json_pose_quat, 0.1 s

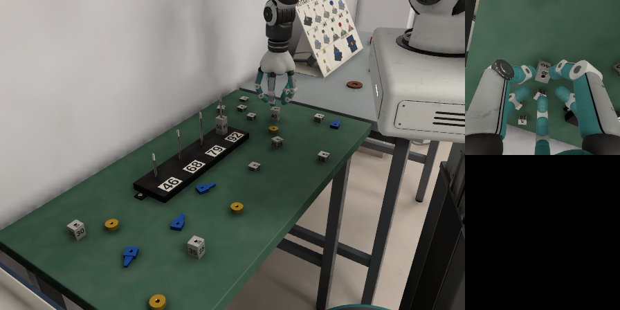R 382 -403 75, 0 0 -100, 69 72 0, 41, tips 0 -29 147, 27 -9 146, 17 23 146, -17 23 147, -27 -9 146. Base. Camera 240 763 599, 20 -83 -53, -97 -22 -2
{"arm": {"position": [0.382, -0.403, 0.075], "rotation": [0.003, 0.371, 0.928, 0.000], "gripper": 0.041, "thumb": [0.000, -0.029, 0.147], "index": [0.027, -0.009, 0.146], "middle": [0.017, 0.023, 0.146], "ring": [-0.017, 0.023, 0.147], "little": [-0.027, -0.009, 0.146]}, "base": [0.000, 0.000, 0.000]}

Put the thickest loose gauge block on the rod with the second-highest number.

{"arm": {"position": [0.382, -0.403, 0.074], "rotation": [-0.001, 0.371, 0.928, 0.000], "middle": [0.016, 0.023, 0.146], "ring": [-0.017, 0.024, 0.146], "little": [-0.028, -0.009, 0.146]}}
